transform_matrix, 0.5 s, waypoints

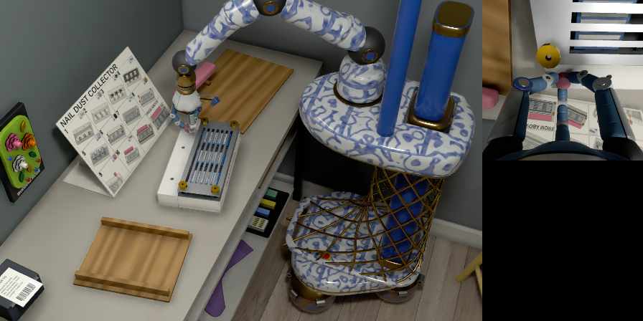R 547 229 75, 2 0 -100, 29 96 1, 18, tips 0 -15 146, 15 9 146, -16 9 146. Base. Camera -219 1583 1462, 28 -65 -71, -92 -39 -1
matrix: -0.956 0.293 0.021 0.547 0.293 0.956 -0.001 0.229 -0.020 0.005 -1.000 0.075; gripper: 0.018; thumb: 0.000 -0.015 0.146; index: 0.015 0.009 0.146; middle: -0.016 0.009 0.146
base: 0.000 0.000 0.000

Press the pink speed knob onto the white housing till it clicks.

matrix: -0.956 0.293 0.020 0.547 0.293 0.956 -0.001 0.229 -0.019 0.005 -1.000 0.063; gripper: 0.003; thumb: -0.001 0.009 0.132; index: -0.014 -0.007 0.125; middle: 0.015 -0.009 0.123
